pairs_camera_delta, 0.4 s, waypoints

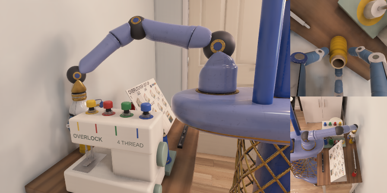R -268 157 781, 4 97 23, -17 24 -96, 48, tips 0 -32 147, 27 16 147, -28 16 147. Base. Camera 414, -4 -97 -23

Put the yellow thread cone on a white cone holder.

position x=+0 y=+1 z=+0 rotation rx=+0.0 ry=+0.0 rz=+0.1 grip=-10 thumb thumb_x=+0 thumb_y=+5 thumb_z=+0 index index_x=-4 index_y=-3 index_z=+0 middle middle_x=+3 middle_y=-2 middle_z=+0 | base forward=+0 left=+0 turn_left=+0.0
